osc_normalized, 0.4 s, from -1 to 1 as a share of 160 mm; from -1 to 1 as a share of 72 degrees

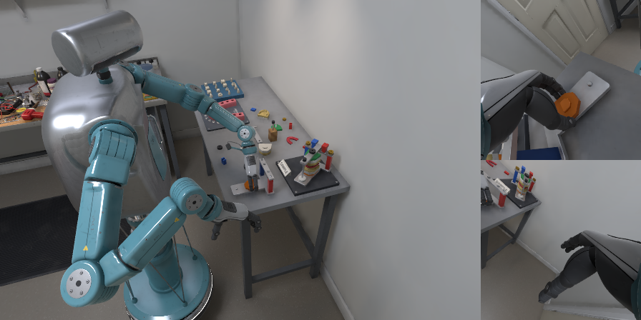R 307 -394 265, 0 0 -100, 100 0 0, 96, tips 15 -12 123, 21 106 124, 4 106 125. L 477 -3 29, 5 -1 -100, 8 100 -1, 52, tips 14 -11 124, 24 -78 125, 7 -79 125. Base. Camera 206 -901 963, 19 74 -65, 96 -27 -4

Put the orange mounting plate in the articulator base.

[0.000, 0.000, 0.000, 0.000, 0.000, 0.000, -1.00, 0.000, 0.000, 0.000, 0.000, 0.000, 0.000, 0.000, 0.000, 0.000, 0.001, -0.001, 0.015, 0.000, 0.000, 0.000, -0.27, -0.007, 0.123, 0.007, 0.004, -0.081, 0.006, 0.002, -0.077, 0.008, 0.000, 0.000, 0.000]
